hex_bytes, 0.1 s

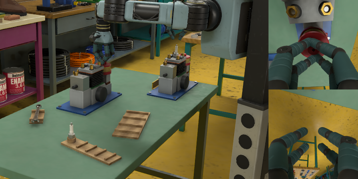R 234 428 2150, 7 96 29, -97 0 23, 19, tips 19 -18 131, 19 17 131, -19 17 131, -19 -17 131. L -120 485 1823, 1 100 0, -85 1 53, 0, tips 19 -2 127, 19 -8 131, -19 1 127, -19 7 132. Base. Camera 648, 1 32 95, 100 -3 0

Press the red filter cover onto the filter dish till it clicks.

800800800800800800D5C8008008008008008008008008008008008007FF7FF809800800800FFF800800800800800800800800800800800800800800800
